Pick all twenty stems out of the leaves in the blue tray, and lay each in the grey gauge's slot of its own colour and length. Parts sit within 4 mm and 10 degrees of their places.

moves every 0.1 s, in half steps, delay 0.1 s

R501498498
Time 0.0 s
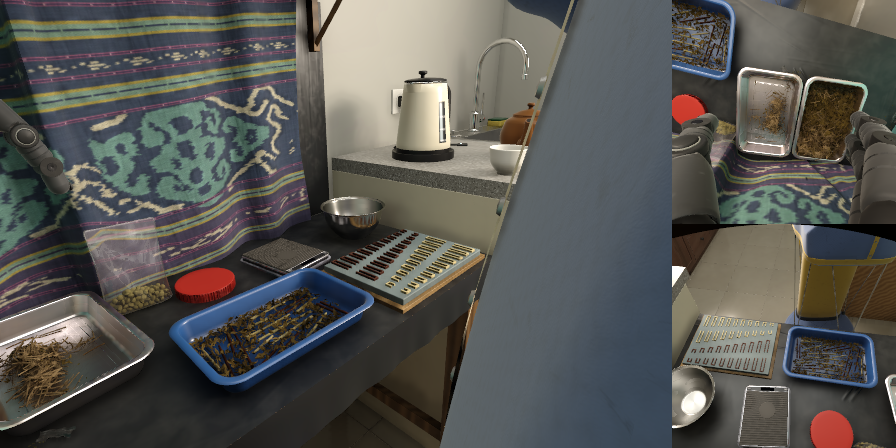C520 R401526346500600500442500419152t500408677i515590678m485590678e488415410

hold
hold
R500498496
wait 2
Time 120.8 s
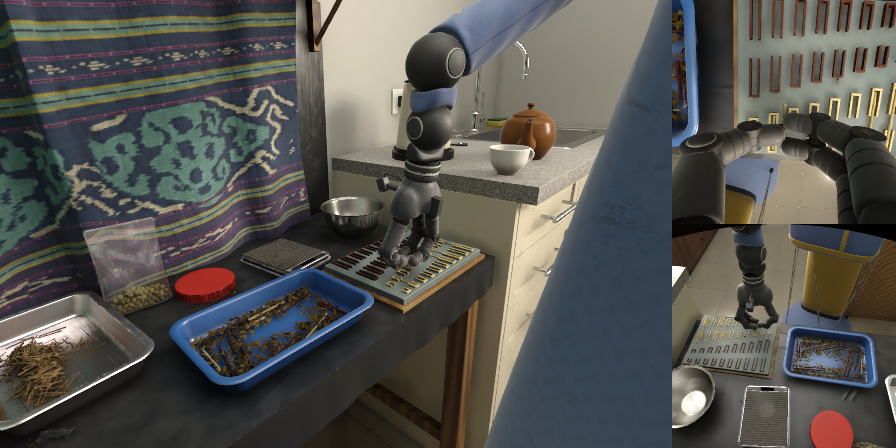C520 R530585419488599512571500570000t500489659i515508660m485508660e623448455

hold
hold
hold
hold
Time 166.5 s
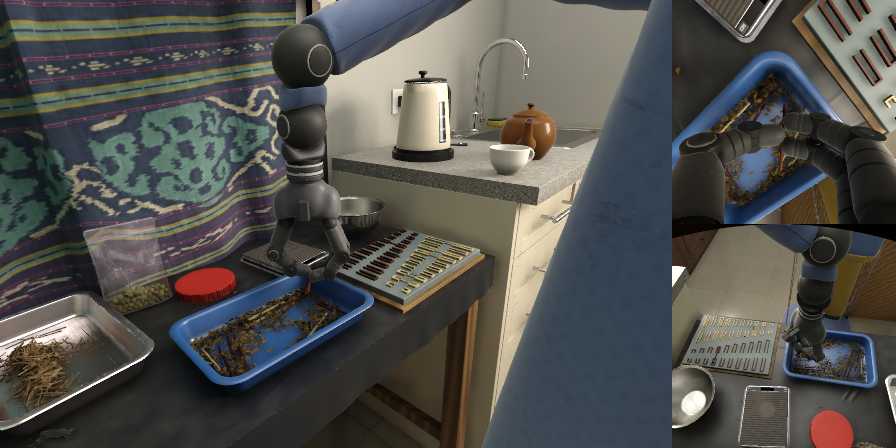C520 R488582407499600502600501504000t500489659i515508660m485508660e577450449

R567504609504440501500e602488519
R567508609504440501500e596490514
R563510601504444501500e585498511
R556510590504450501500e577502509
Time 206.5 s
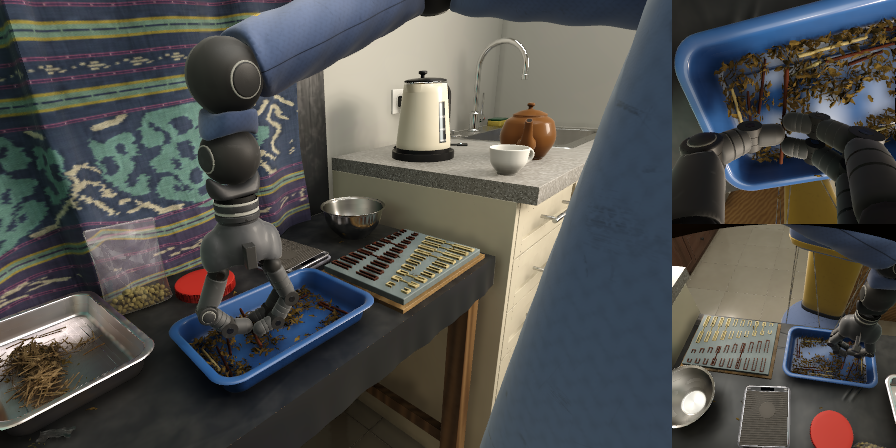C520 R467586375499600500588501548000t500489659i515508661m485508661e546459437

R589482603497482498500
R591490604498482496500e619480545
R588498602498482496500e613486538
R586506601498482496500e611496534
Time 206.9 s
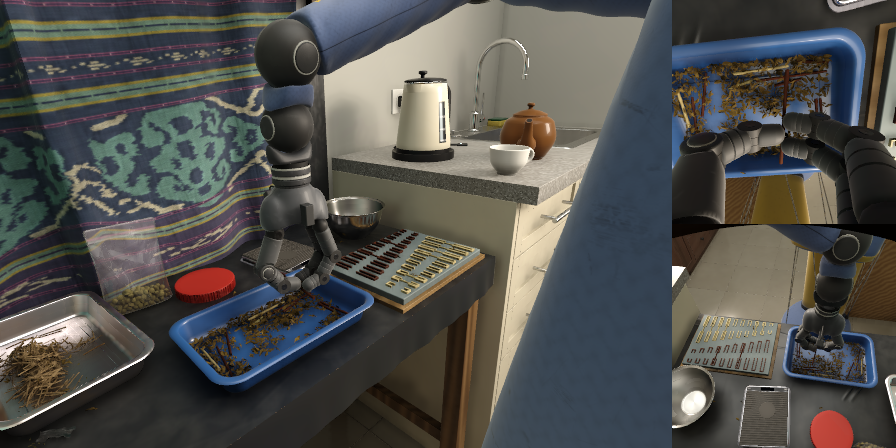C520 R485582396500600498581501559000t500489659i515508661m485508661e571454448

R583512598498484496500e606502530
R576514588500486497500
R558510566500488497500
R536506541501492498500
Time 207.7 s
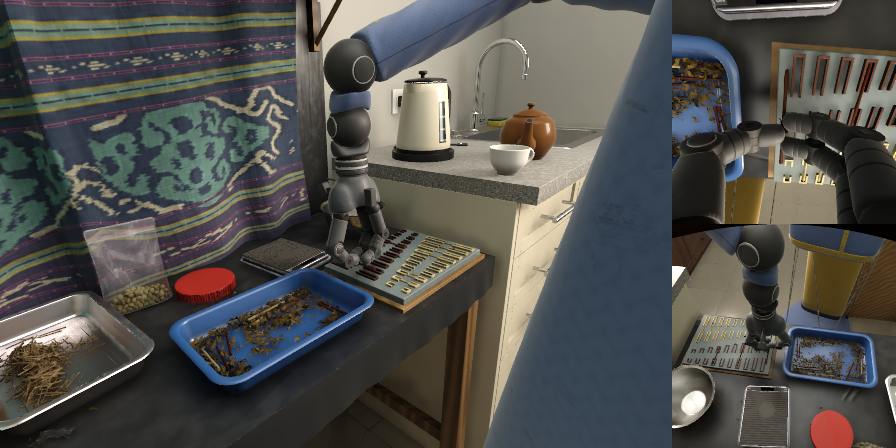C520 R508585423503600496571501571000t500489659i515508661m485508661e599454455

hold
hold
R503502505
R504508514
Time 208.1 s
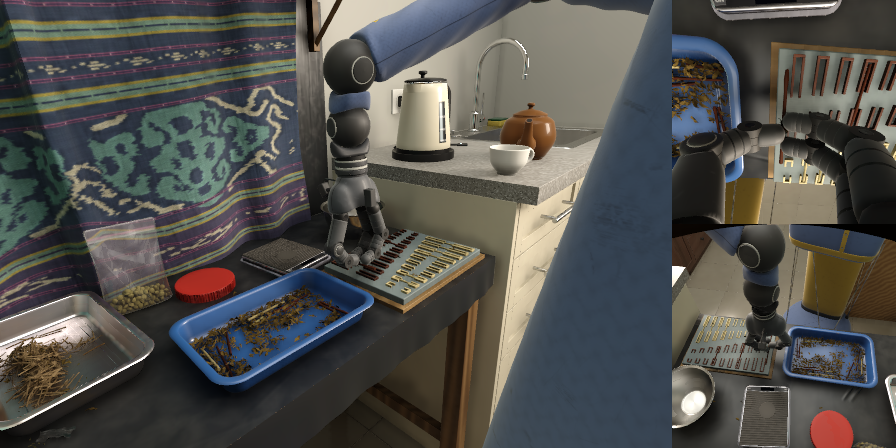C520 R508585423503600496571500571000t500489659i515508661m485508661e599454455

R505518517
R502522514
R500518510
R496508505
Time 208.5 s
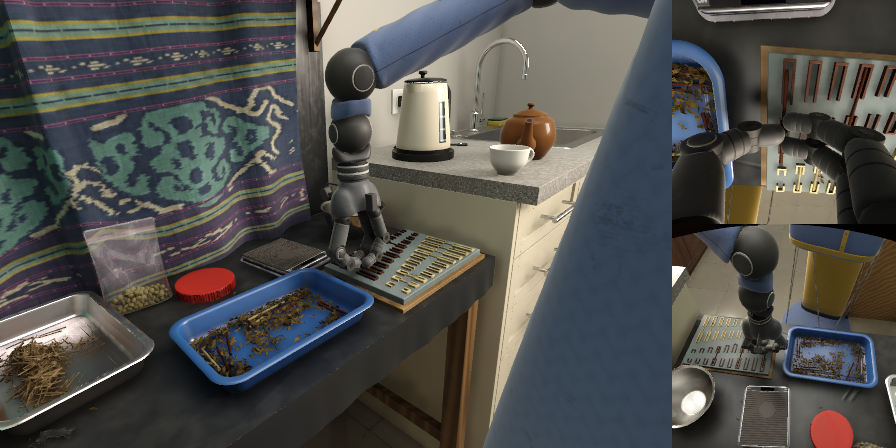C520 R509589426504600496571500571000t500489659i515508661m485508661e600456456

R497502500
R497498500
hold
hold
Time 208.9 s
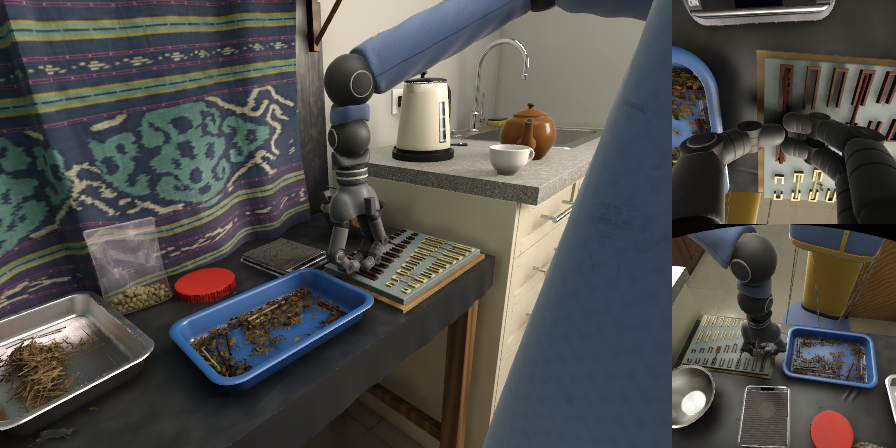C520 R508591427504600496571500571000t500489659i515508661m485508661e599457456

hold
Rt500502499i500499499m500499499
Rt500499500i500499500m500499500
Rt500498500i500502500m500502500
Rt500497500i500503500m500503500
Rt500497500i500505500m500505500
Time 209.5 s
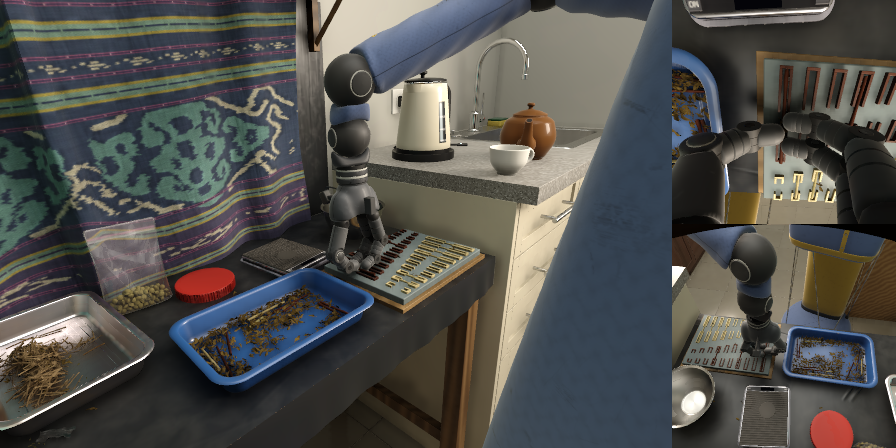C520 R508590428503600496571500571000t500488659i515508661m485508661e599457456

hold
Ri500502499m500502499
Rt500500499
hold
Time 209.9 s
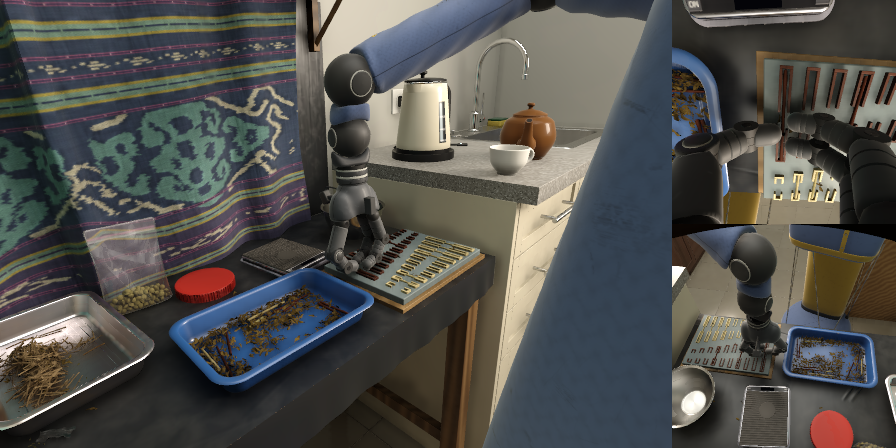C520 R508590428503600496571500571004t500486659i515512661m485512661e599457456

hold
hold
hold
hold
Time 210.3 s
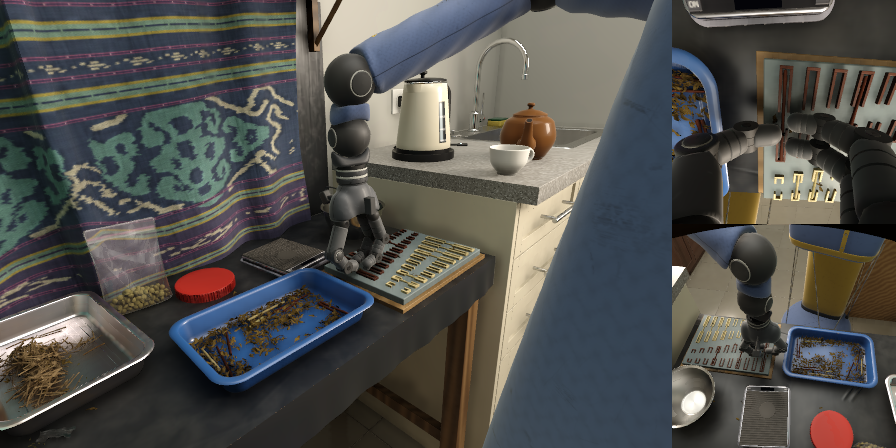C520 R508590428503600496571500571004t500486658i515512660m485512660e599457456

hold
hold
hold
hold
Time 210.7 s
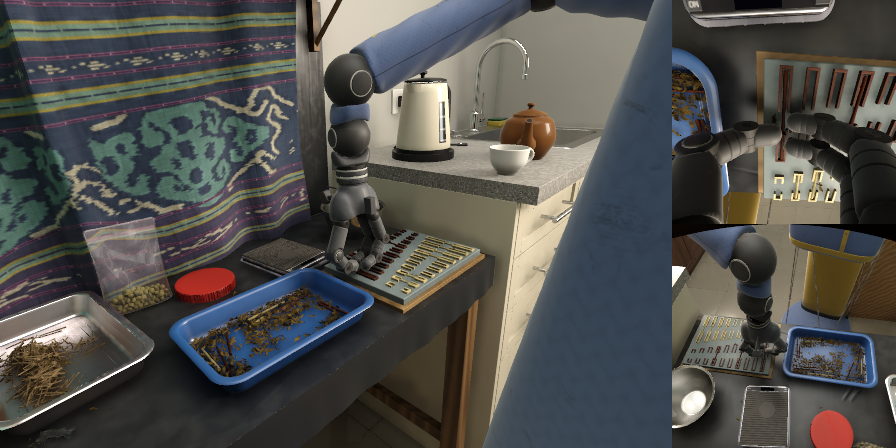C520 R508590428503600496571500571004t500486658i515512660m485512660e599457456

hold
R497482495
R490466487498494499500
R464462462497476498500e454470484
R438470433498458496500
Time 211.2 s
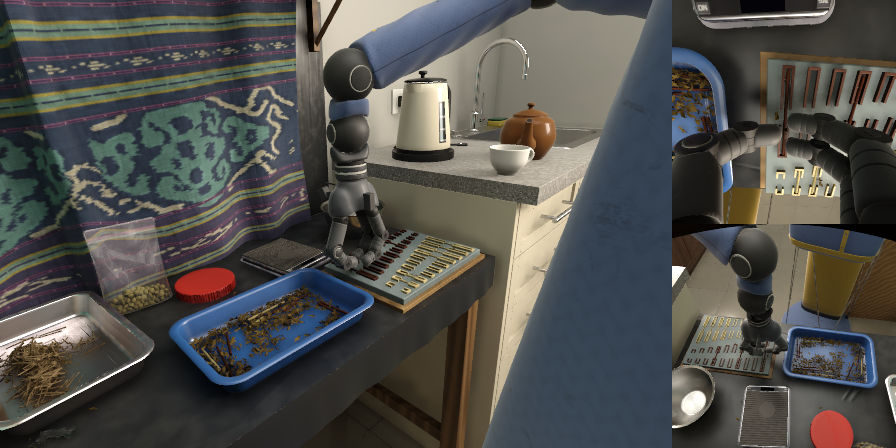C520 R508588427503600496570500571004t500486658i515512660m485512660e599455456

R418478413499446494500
R412482405498440493500
R411486402497438495500e367478446
R411492400497438495500
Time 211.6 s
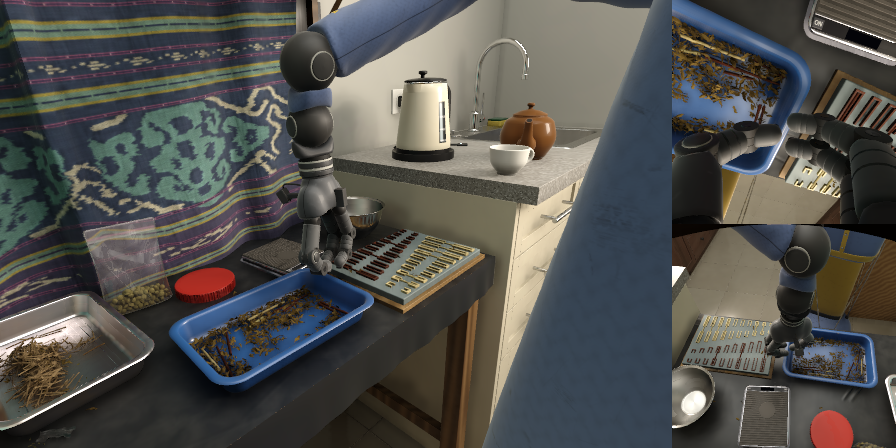C520 R492582411509600497539500592004t500486658i515512660m485512660e576449448

R411502402499438494500
R411510402499438494500
R416512406499442494500
R426512416501448496500
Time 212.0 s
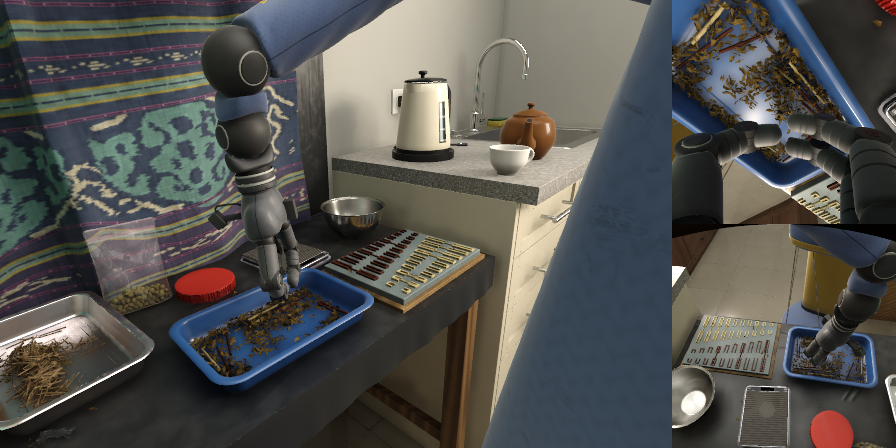C520 R474583390514599501494500600004t500486658i515512660m485512660e546446433

R444510438501460498500
R465506460501474498500
R485502480500488500500
hold
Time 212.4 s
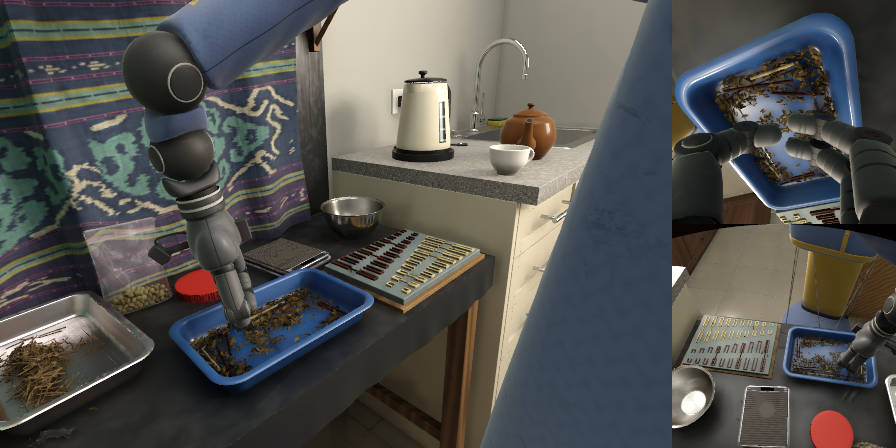C520 R461585377517598506465500594004t500486658i515512660m485512660e528445419

hold
hold
hold
hold
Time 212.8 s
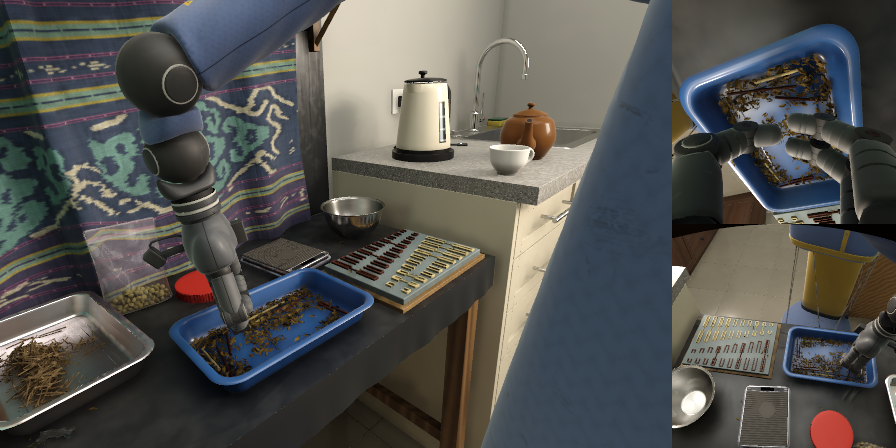C520 R461586376516599506463500593004t500486658i515512660m485512660e528446419

R496498499500512500500
R493498499500526500500
R487502500500544500500
R486508499500558500500
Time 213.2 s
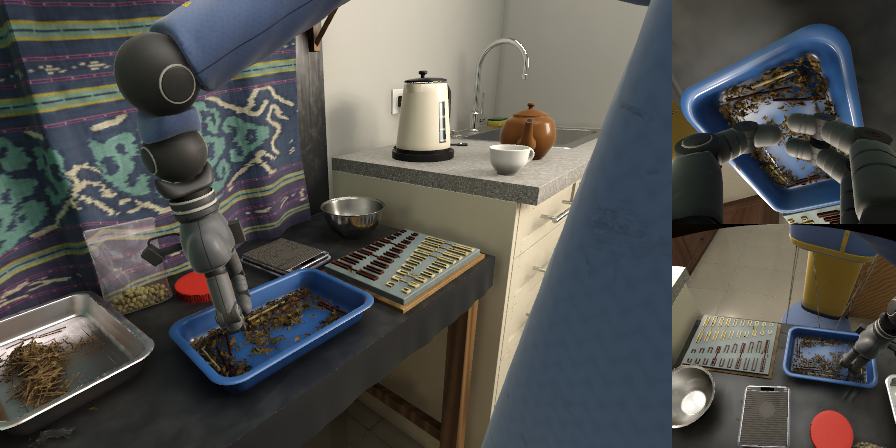C520 R460586376517599505472500596004t500486658i515512660m485512660e528447420

R488532499500546500500
R494550501502522501500
R500544497502506501500
R500524497
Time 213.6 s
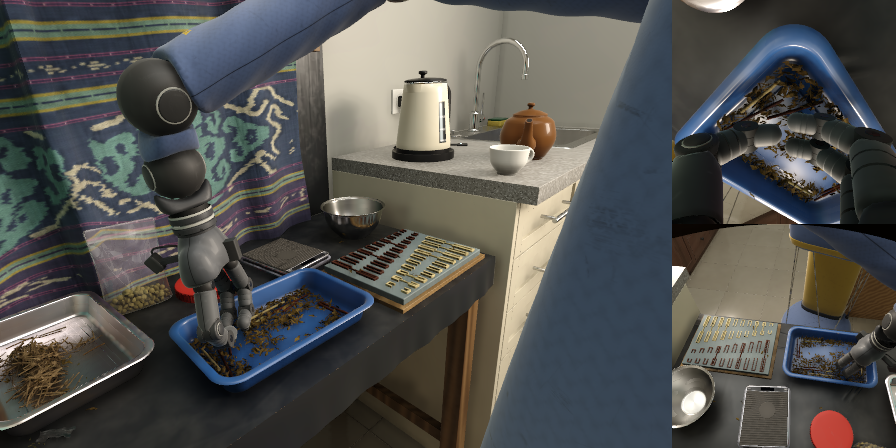C520 R458593376517599499502500600004t500486658i515512660m485512660e528456423

R500510497
R500506497500500500500
R501502498
hold
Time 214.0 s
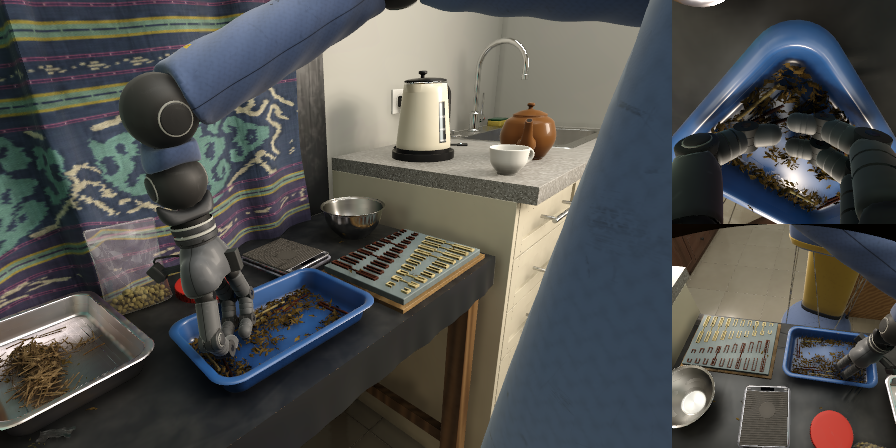C520 R458596376517599499503500600004t500486658i515512659m485512660e527459423

R507500498
R512500497i500501501
R521500499
R526500500i500501502
